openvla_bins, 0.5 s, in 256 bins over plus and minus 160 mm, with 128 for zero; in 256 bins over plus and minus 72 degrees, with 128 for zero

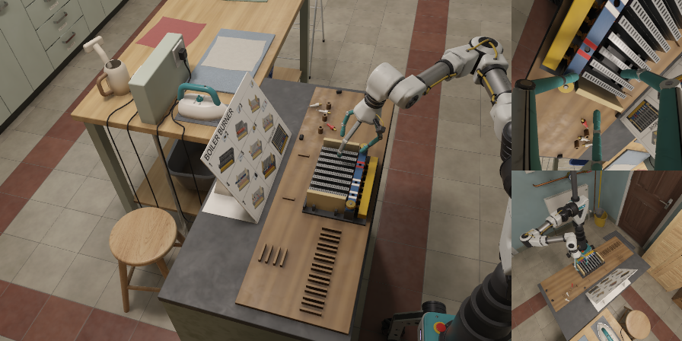R 310 -79 1526, -19 61 77, -96 -29 -1, 89, tips 0 -43 199, 47 27 199, -47 27 199. Base. Camera 1202, -7 -67 -74

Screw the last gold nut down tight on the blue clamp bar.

131 128 128 128 128 128 140 128 119 128 128 128 128 128 128 128 128 128 128
